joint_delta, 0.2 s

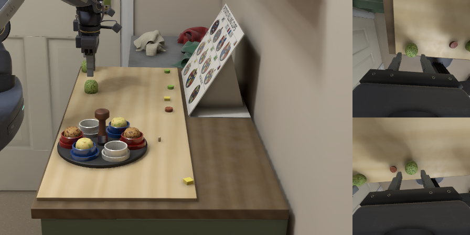R joints -57 69 -2 64 -11 65 63, 363 258 87, 0 0 -100, -1 -100 0, 51. L joints 29 16 -13 107 -17 45 -31, 330 472 85, 0 0 -100, -1 -100 0, 51. Torso joints 528. Base. Camera 532 -1518 682, 6 92 -39, 100 -5 3

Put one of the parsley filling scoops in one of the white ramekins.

R502512499508499480502500 L506518498507500474500500 B500500500
